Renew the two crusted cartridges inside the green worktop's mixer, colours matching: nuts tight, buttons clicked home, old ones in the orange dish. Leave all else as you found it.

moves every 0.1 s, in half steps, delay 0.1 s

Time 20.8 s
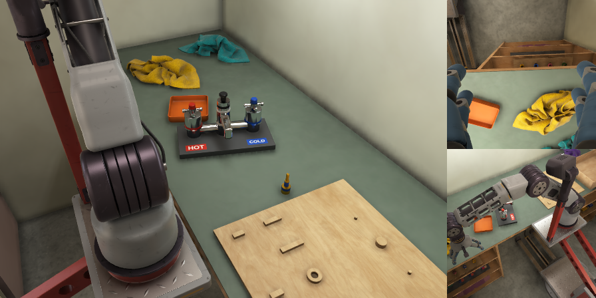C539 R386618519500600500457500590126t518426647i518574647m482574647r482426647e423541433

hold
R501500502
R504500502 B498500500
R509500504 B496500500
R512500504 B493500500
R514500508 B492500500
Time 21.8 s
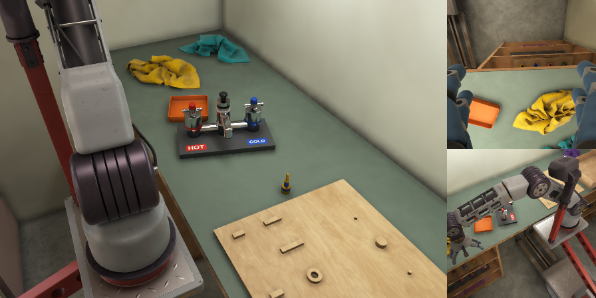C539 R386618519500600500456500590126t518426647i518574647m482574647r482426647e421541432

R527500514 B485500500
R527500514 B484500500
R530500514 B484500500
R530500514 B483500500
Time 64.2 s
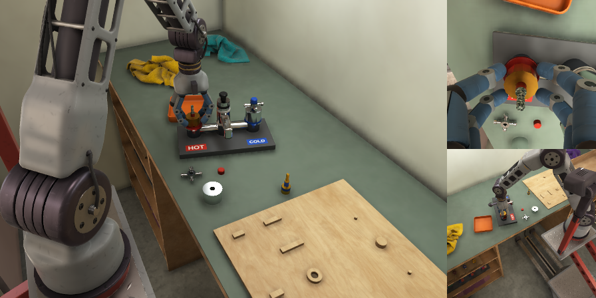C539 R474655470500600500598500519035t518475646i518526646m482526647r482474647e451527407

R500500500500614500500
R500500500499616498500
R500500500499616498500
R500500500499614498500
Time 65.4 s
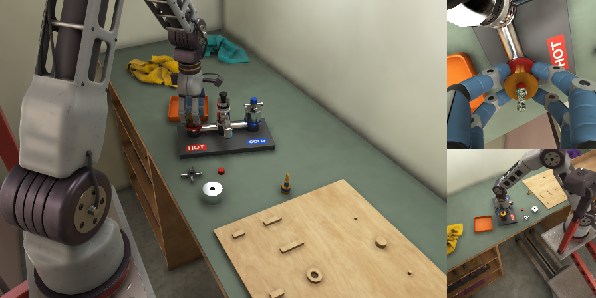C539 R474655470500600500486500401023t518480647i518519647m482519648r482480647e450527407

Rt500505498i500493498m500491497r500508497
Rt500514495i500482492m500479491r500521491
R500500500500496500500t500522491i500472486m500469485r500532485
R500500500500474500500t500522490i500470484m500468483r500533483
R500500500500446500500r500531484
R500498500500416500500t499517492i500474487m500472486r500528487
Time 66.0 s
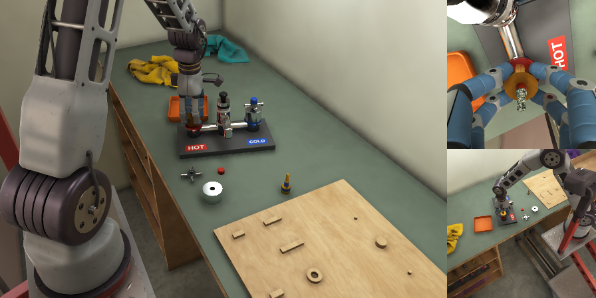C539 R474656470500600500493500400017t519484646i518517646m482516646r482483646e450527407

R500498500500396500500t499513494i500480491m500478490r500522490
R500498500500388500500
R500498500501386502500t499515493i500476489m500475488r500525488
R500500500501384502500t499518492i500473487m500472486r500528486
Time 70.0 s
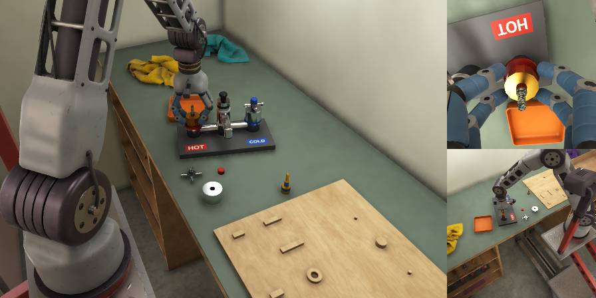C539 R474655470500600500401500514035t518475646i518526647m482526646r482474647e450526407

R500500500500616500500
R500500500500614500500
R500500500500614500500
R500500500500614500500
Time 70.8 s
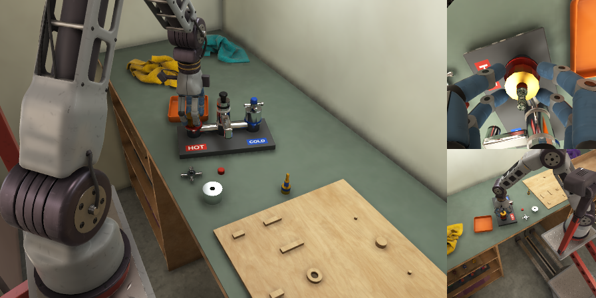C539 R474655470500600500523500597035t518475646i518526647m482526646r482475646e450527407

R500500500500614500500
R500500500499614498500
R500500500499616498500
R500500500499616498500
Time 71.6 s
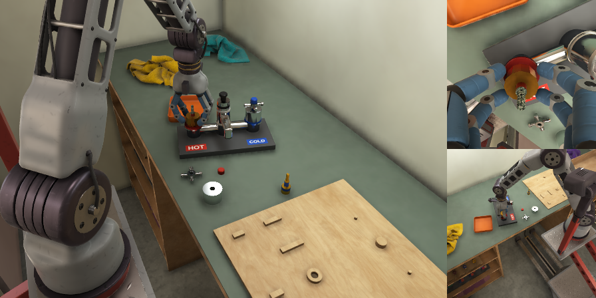C539 R474655470500600500595500467035t518475646i518526647m482526646r482475646e450526407

R500500500499616498500
R500500500499616498500
R500500500500612500500t500501500i500498500m500499500r500501500
R500500500500596500500t500504500i500495500m500495500r500505500
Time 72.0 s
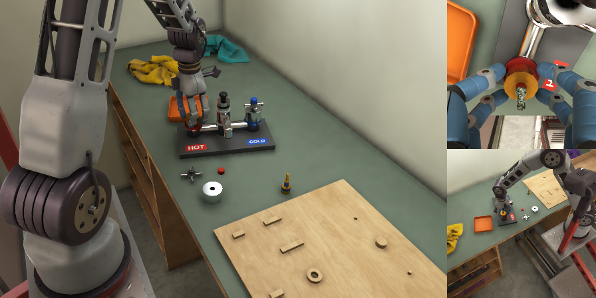C539 R474655470500600500530500404035t518475646i518526647m482526646r482475646e450526407

R500500500500574500500i500495500
R500500500500540500500t500504500i500495500m500495500r500505500
R500500500500514500500t500504500i500495500m500495500r500505500
Rt500504500i500495500m500495500r500499500
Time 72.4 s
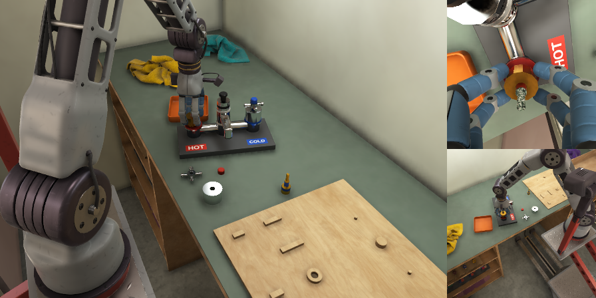C539 R474655470500600500487500401026t518479646i518521647m482521646r482479647e450526407

Rt500499500i500495500m500501500r500499500
Rt500507498i500488496m500489496r500512496
R500500500t500514494i500480491m500479491r500523491
Rt500516494i500478490m500477491r500525490
R500496500m500479491
R500492500500496500500
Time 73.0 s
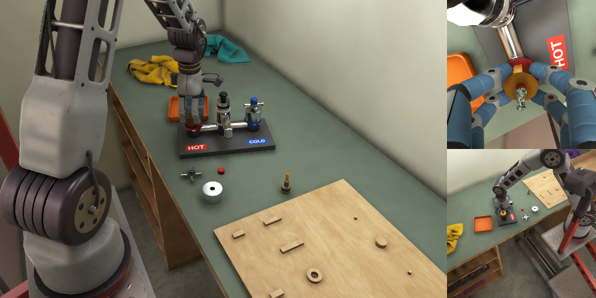C539 R474655470500600500486500401018t519482646i518517646m482517646r482482646e450527407

R500492500500474500500t500514494i500478489m500478490r500524489
R500492500500448500500t500517492i500474487m500475488r500527487
R500492500500418500500t499519491i500472485m500473486r500530485
R500492500500396500500t499519491i500470484m500471485r500531484
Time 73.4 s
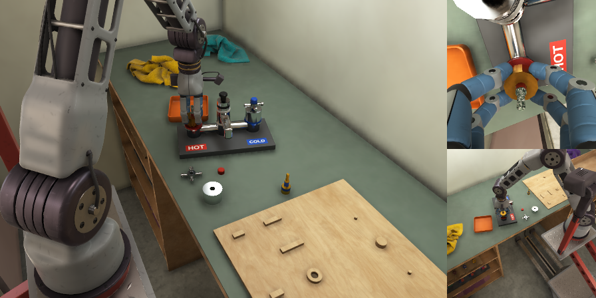C539 R474655470500600500504500400018t519483645i518517646m482517646r482482646e450526407

R500492500500386500500
R500492500501386502500r500531484
R500492500501386502500
R500492500500384500500
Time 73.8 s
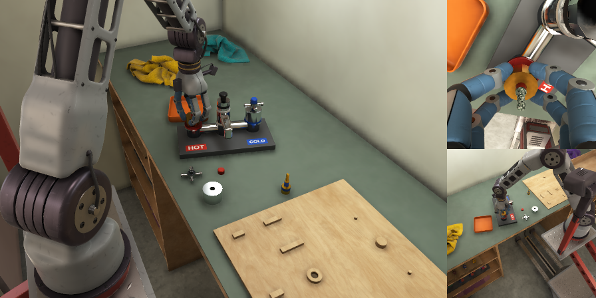C539 R474655470500600500573500432017t519483645i518516646m482516646r482482646e450526407

R500494500500384500500
R500494500500384500500
R500492500501386502500
R499494498501386502500
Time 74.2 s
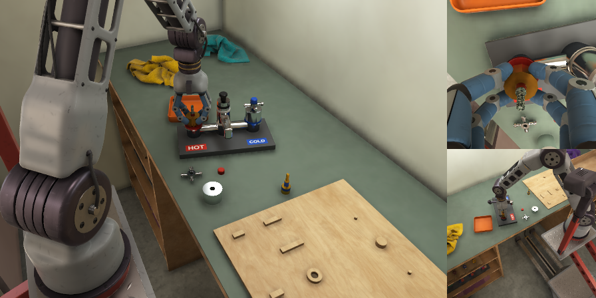C539 R474655470500600500600500509017t519483645i518516646m482516646r482482646e450527407

R499494498500384500500
R499494498500384500500
R499494498498384501500
R500494500499388503500
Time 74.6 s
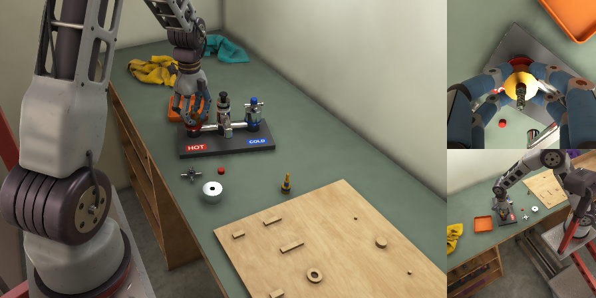C539 R474655470500600500560500580017t519483645i518516646m482516645r482482646e450526407

R500500500501406502500
R500500500500428500500
R500500500500460500500
R500500500500486500500
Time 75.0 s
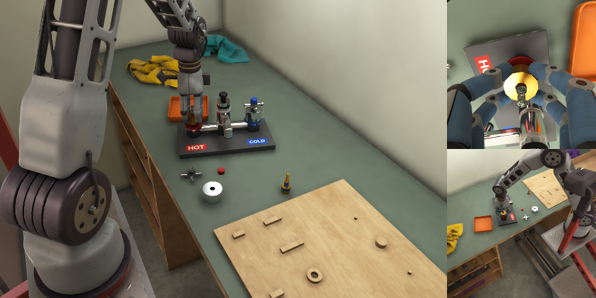C539 R474654470500600500496500600017t519483645i518516646m482516645r482482646e450526407

R502500499500498500500t499516493i501474487m501475488r501528486
Rt499512495i501480491m501481492r501522490
R500496500i501479491m501481492r501522490
R500482500i501479490m501480491r501523490
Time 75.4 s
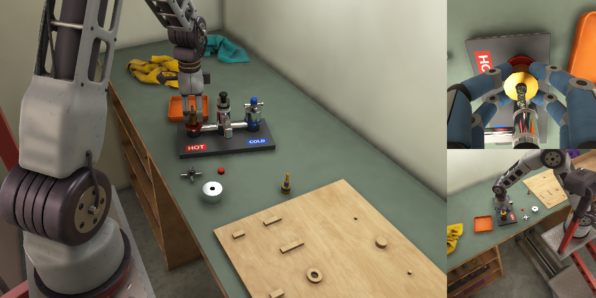C539 R474654470500600500490500599017t519483645i518517646m482517646r482482646e450526407

R500460500t499513495i501477490m501479491r501524490
R500432500t499512495i501479490m501480491r501523490
R500410500t499513495i501478490m501479491r501524489
R500396500t499516493i501475488m501476489r501527487
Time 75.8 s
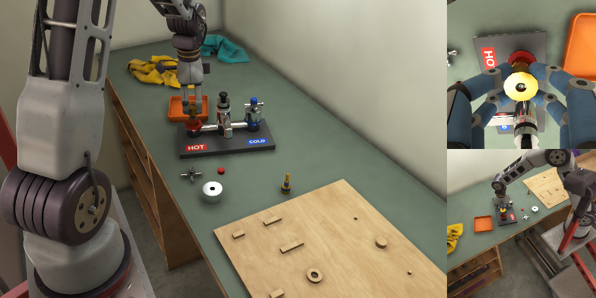C539 R474644470500600500490500599017t519483645i518516646m482517646r482482646e449523402

R504396495t499518492i501472486m501473487r501530485
R518416472t499519492i501471485m501472486r501531484
R535444450i501471485m501472486r501531484
R545494432i501471485m501472486r501531484
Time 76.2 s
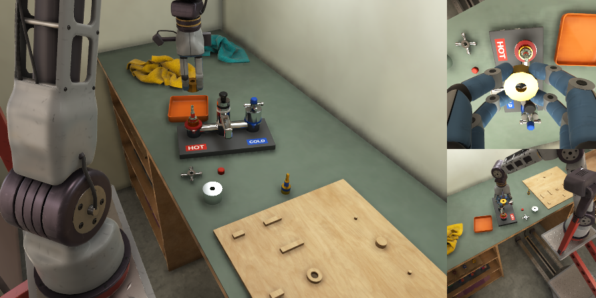C539 R476625466500600500490500599017t519483645i518516646m482517646r482483646e445517391

R549538427i501470485m501471486r501531484
R549562427i501470485m501471486r501531484
R547564428i501470485m501471486r501531484
R546564427i502471485m502472486r502531484
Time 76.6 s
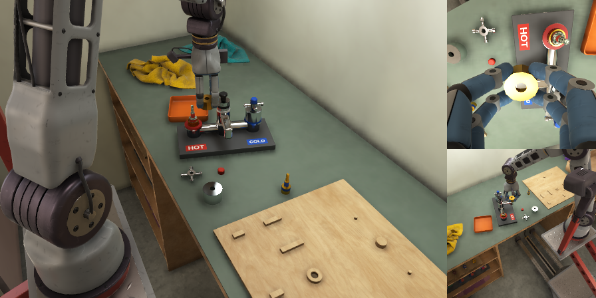C539 R486632452500600500490500599017t519483645i518516646m482516646r482483646e448515385

R548566426i502471485m502472486r502531484
R549566427i502471485m502472486r502531484
R547566428i502471485m502472486r502531484
R547564428i502471485m502472486r502531484
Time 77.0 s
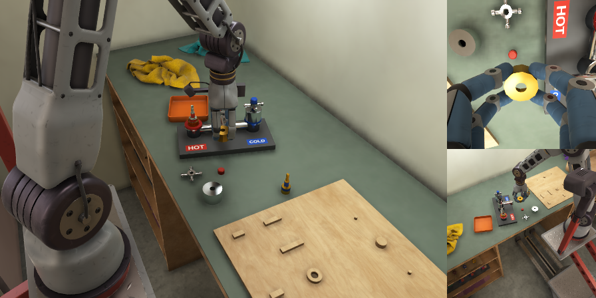C539 R497647436500600500490500599017t519483645i518516646m482516646r482483646e455516384

R547564428i502471485m502472486r502531484
R547566431i502471485m502472486r502531484
R540568440i502471485m502472486r502531484
R527562460i502471485m502472486r502531484
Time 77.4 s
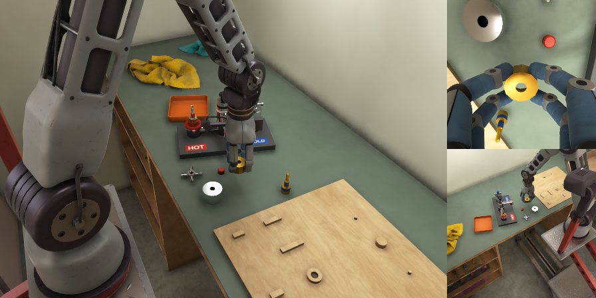C539 R507661421500600500490500599017t519483645i518516646m482516646r482483646e465520384

R512554478i502471485m502472486r502531484
R503536493i502471485m502472486r502531484
R502522499i502471485m502472486r502531484
Ri502471485m502472486r502531484
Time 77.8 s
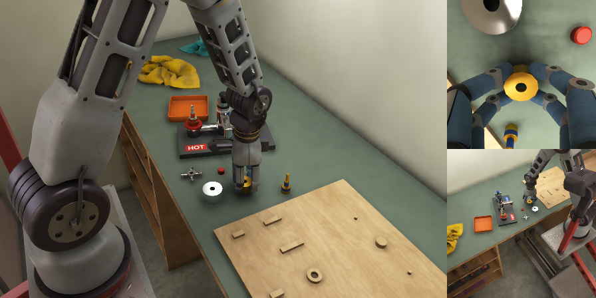C539 R509671417500600500490500599017t519483645i518516646m482516646r482483646e474525388

Ri502471485m502472486r502531484
Ri502471485m502472486r502531484
Ri502471485m502472486r502531484
R498500501t499514494i502477489m502478490r502524489
Rt500505498i501492497m501492497r501509497
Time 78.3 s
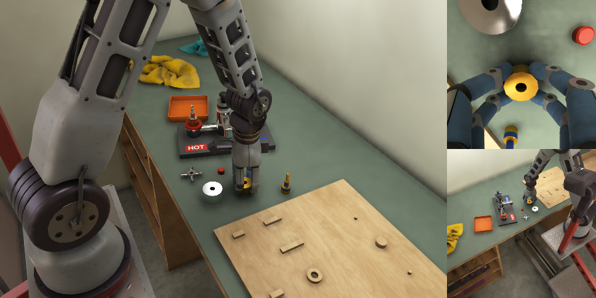C539 R510671417500600500490500599017t519483645i518516646m482516646r482483646e475526388

R500498500t500499500i500500501m500500501r500500501
Ri500501500m500501500r500499500
hold
Rt500499500i500500499m500500499r500500499
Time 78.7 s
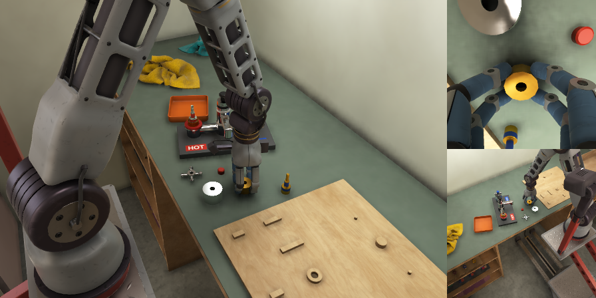C539 R510671417500600500490500599021t519481646i518519647m482519647r482480647e475526388

Rt500497499i500502499m500502499r500498499
Rt499492500i500508500m500507500r500493500
Rt499491500i500509500m500509500r500492500
Rt499494501m500506500r500494500
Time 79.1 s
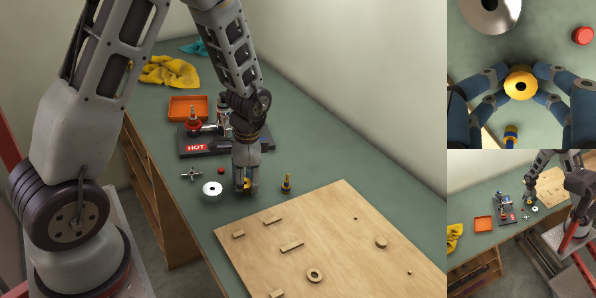C539 R510671417500600500490500599031t519476645i518523646m482523646r482476646e475526388

R500492500t500499501i500502500m500503500r500498500
R500476500m500500501
R499452503
R495428508
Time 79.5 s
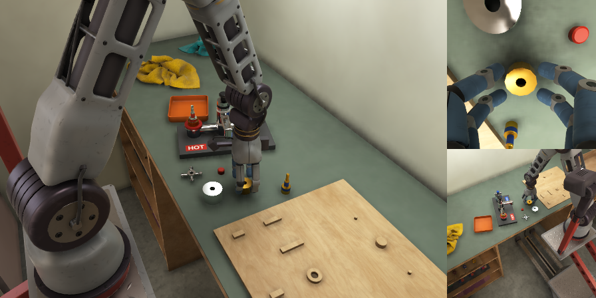C539 R509668417500600500490500599038t519473646i518527646m482527646r482473646e473524387

R488414519t500503500i500498500m500498500r500502500
R478414540t500505500i500496500m500494500r500504500
R466428559
R458448576t500505500i500496500m500495500r500504500
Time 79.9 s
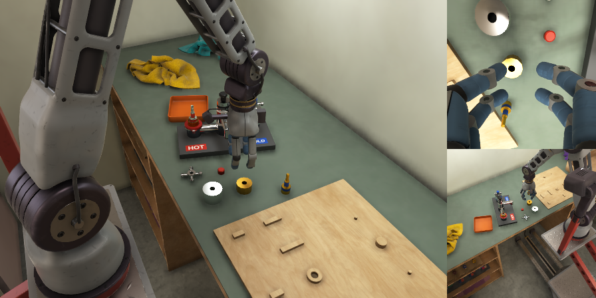C539 R506650423501600500490500599032t519477646i518525646m482524647r482475646e462517381

R451466584i500496500m500497500r500504500
R449474588t499500500i500499500r500501500
R447476589t500505498i500492498m500491497r500508498
R448478591t500501500i500500501m500499500r500500501
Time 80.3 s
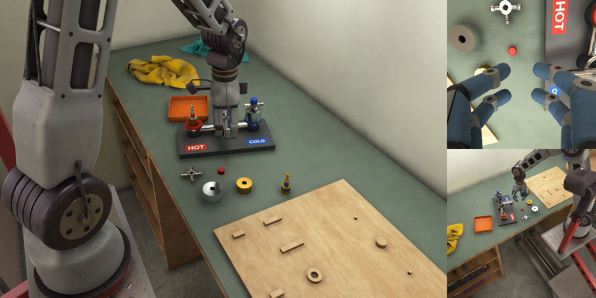C539 R496643441501600499490501599025t518480646i518521646m482520647r482478646e455516384

R448478591t500501500i500498500m500497499r500502500
R448478591t500498501i500501501m500504501r500499501
R450482586
R453494579
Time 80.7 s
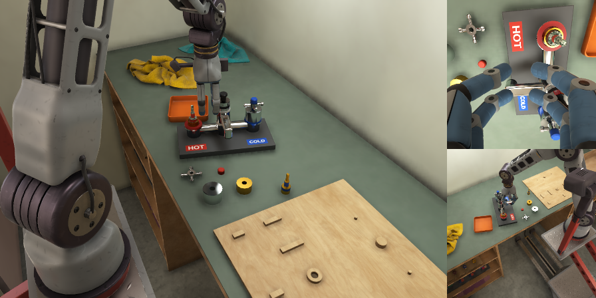C539 R484638460500600499490501599022t518481646i518519646m482518646r482481646e451518392

R465506562
R482520535
R493524511
hold
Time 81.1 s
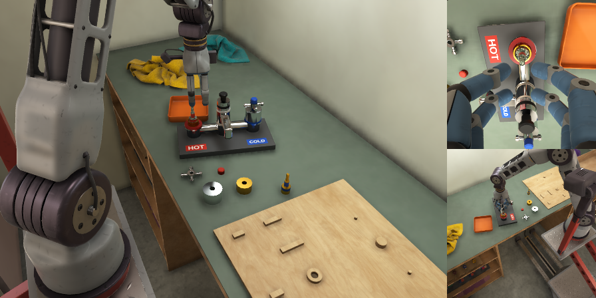C539 R478640471500600500490500599022t518481646i518519646m482519646r482481646e449522400

hold
R502500499
hold
R500508500
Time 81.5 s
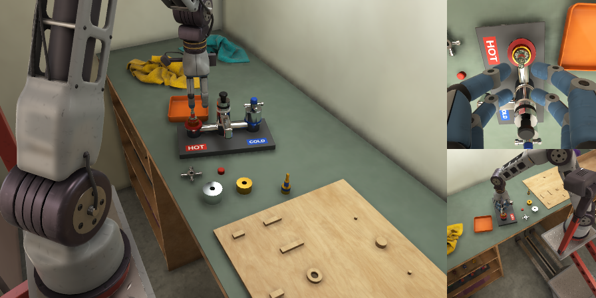C539 R478641471500600500490500599022t518481646i518519646m482519646r482481646e450522400

R501522502
R500538500
R502548499
R500544500t500503500i500497500m500497500r500503500
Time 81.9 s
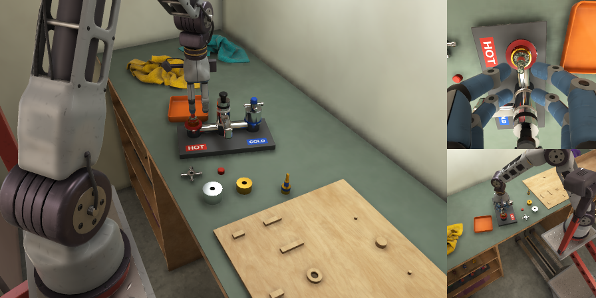C539 R478647471500600500490500599022t518481646i518519646m482519646r482481646e451524403

R500530500t500505500i500495500m500496500r500505500
R499514498m500496500
Rt500505500i500495500m500495500r500505500
Rt500504500i500495500m500496500r500505500
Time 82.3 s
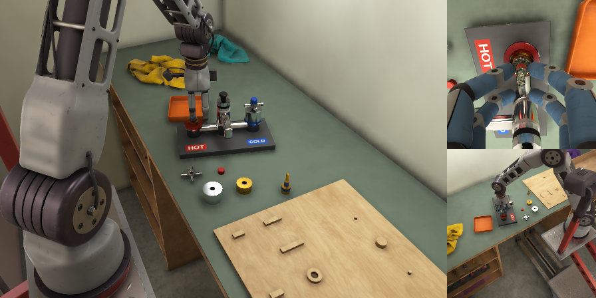C539 R478652471500600500490500599013t518485646i518515646m482516646r482485646e452526406

Rt500505500i500495500m500495500r500505500
Rt501500500i500500499m500495500r500505500
Rt500499500i500500499m500495500r500505500
Rm500495500r500505500
